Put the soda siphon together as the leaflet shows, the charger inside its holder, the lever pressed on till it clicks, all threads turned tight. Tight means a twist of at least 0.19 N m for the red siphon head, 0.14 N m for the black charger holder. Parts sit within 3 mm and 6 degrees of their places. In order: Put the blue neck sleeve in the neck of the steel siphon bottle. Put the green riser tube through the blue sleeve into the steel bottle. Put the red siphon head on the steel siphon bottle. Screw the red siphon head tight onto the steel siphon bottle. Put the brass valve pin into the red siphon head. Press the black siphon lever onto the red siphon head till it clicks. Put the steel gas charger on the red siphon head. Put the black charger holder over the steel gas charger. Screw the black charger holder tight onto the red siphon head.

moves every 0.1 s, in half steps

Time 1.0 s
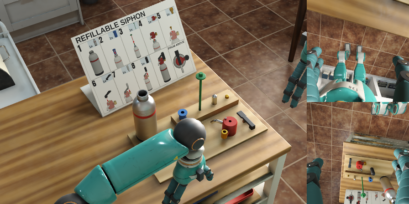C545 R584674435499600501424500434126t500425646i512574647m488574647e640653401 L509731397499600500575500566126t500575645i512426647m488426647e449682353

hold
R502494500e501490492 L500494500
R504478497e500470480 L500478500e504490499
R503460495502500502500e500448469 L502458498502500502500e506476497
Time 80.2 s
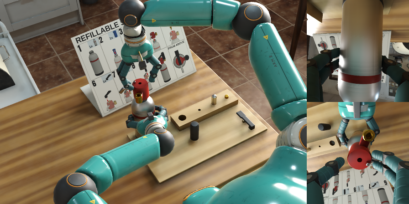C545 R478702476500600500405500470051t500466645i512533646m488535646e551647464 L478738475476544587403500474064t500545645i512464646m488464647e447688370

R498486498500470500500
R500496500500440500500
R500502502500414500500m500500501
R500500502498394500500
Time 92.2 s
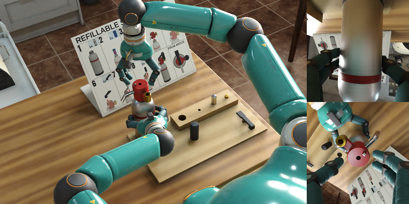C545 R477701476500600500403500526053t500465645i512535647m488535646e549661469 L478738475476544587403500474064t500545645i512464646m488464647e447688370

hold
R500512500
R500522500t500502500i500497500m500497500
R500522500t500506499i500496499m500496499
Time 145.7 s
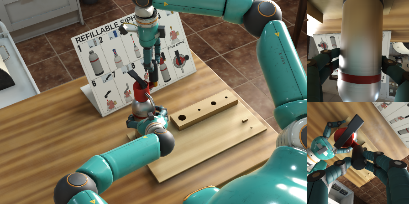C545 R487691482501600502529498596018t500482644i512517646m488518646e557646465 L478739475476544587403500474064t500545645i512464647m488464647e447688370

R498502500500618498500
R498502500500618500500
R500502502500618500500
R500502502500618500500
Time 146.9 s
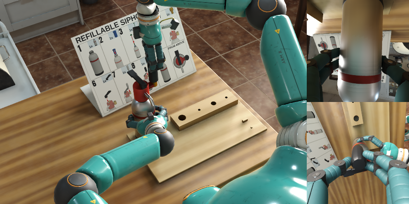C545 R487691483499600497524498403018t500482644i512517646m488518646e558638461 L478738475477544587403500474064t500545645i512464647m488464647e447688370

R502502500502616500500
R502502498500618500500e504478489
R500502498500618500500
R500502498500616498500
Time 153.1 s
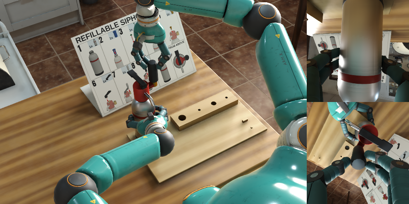C545 R487691482500600500408500538024t500479645i512519646m488520646e558649467 L478738475476544587403500474064t500545645i512464647m488464647e447688370

Rt500504500i500495500m500496500
Rt500499500i500495500m500501500
Rt500504499i500497499m500497499
Rt500514495i500491497m500490497
Rt500520492i500487494m500486495
R500500500500506500500
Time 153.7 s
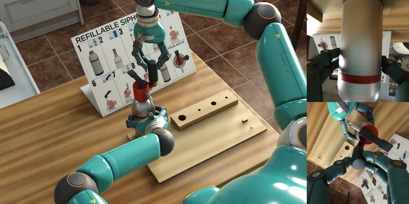C545 R487691482500600500408500539019t500481645i512516646m488519646e558649467 L478739475476544587403500474064t500545645i512464647m488464647e447688370

R500500500500530500500i500487495m500486495
R500498500500558500500t500517493
R500498498500588500500
R498500498500608500500
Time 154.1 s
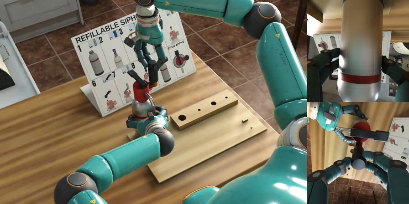C545 R487691482500600500438500578019t500481645i512516646m488519646e558649467 L478739475477544587403500474064t500545645i512464647m488464647e447688370

R498500498502614500500e499482492
R498500500502616500500
R498500500500618500500
R498500500500618500500
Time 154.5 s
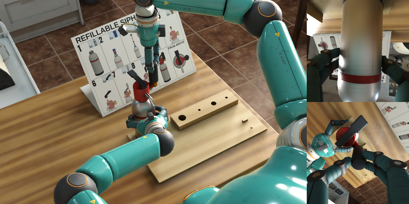C545 R486691482500600500519500598019t500481645i512516646m488519646e558646465 L478738475477544587403500474064t500545645i512464647m488464647e447688370

R498500500502616500500
R498500500502616500500e501486492
R500500500500618500500
R500500502500618500500
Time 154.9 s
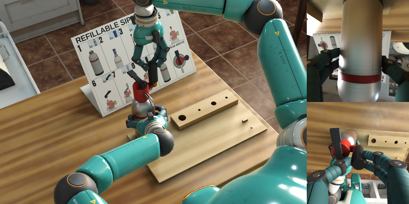C545 R486691482500600500587500549019t500481645i512516646m488519646e557644464 L478738475477544587403500474064t500545645i512464647m488464647e447687370

R501500504500618500500
R500500502502618500500e501484492
R500500500502616500500
R502500500502616500500
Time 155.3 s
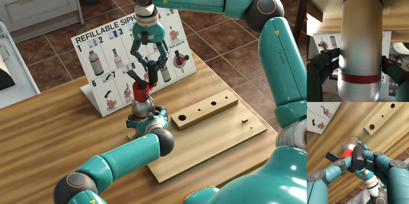C545 R486691483500600500594500465019t500482645i512516646m488519646e557641463 L478738475477544587403500474064t500545645i512464647m488464647e446688370

R502500502500618500500t500519492i500485494m500484494
R502500502500618500500e500482490
R502500500502616500500
R500500498502616500500
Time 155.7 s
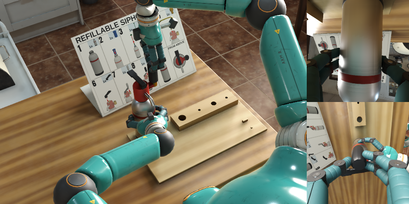C545 R487691483500600500534500406019t500482645i512516646m488519646e558638461 L478738475477544587403500474064t500545645i512464647m488464647e446688370

R500500500502618500500
R502500500500616500500
R502500498500618500500
R502500498502618500500e498480488
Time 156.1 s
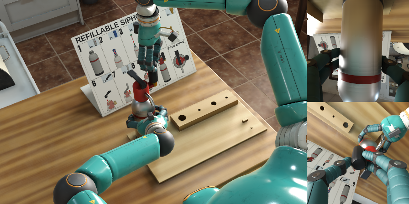C545 R487692483500600500450500413019t500482645i512516646m488518646e558636459 L478738475477544587403500474064t500545645i512464647m488464647e446688370

R500500498502618500500
R500500498500614500500
R502502500500596500500
R502500500500572500500e496488491
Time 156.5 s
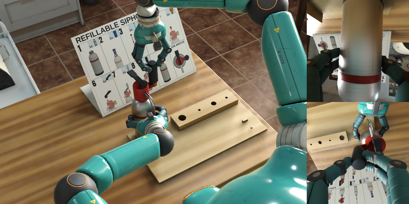C545 R487692482500600500404500471019t500482645i512516646m488518646e557632457 L478739475477544587403500474064t500545645i512464647m488464647e447688370

R500500500500540500500
R500498500500514500500
hold
hold
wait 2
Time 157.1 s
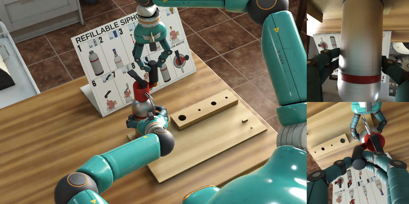C545 R487692482500600500402500483019t500482645i512516646m488518646e557631456 L478739475477544587403500474064t500545645i512464647m488464647e447687370

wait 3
Rt500510497i500492498m500492498
R500496500t500499500i500499500m500499500
Rt500499500i500501500m500501500
Rt500498500i500502500m500503500
Rt500497499i500503499m500503499
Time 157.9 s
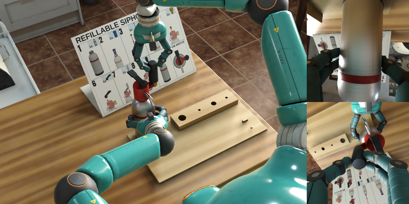C545 R487691482500600500402500483023t500479645i512519647m488521647e557631456 L478739475476544587403500474064t500545645i512464647m488464647e447687370

Rt500495500i500506500m500505500
Ri500507499m500504500
Ri500505500m500502500
Ri500502500
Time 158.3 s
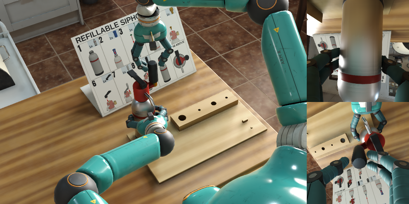C545 R487691482500600500401500483033t500475645i512525646m488525646e557631456 L478739475476544587403500474064t500545645i512464647m488464647e447687370

R502502500
R502502502500484500500
R500500502500456500500
R500500502500426500500
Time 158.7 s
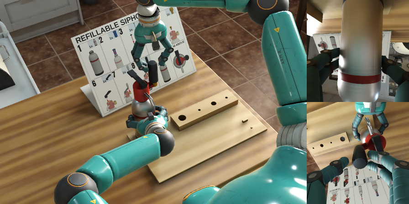C545 R488691483500600500405500468033t500475645i512525646m488525646e557632456 L478739475476544587403500474064t500545645i512464647m488464647e447688370

R500500500500402500500
R500500500500388500500
R498500502498386500500e499510508
R498500502498384500500
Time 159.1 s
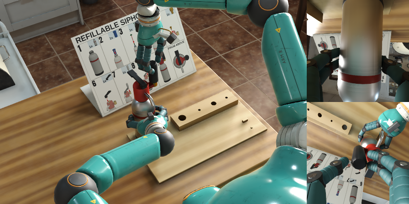C545 R488691483500600500455500411033t500475645i512525646m488525646e558635459 L478739475476544587403500474064t500545645i512464647m488464647e447688370

R498500500500384500500
R498498500500382500500
R498500500500384500500
R496500499498384500500
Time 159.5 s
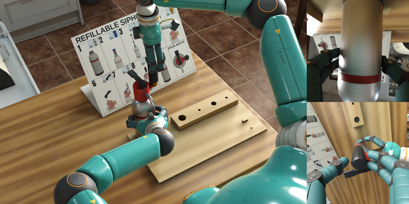C545 R487691483500600500539500408033t500475645i512525646m488525646e558638461 L478739475476544587403500474064t500545645i512464647m488464647e447688370

R498500498498382500500e497508505
R498500498500382500500
R498500498500384500500
R500502498498384500500
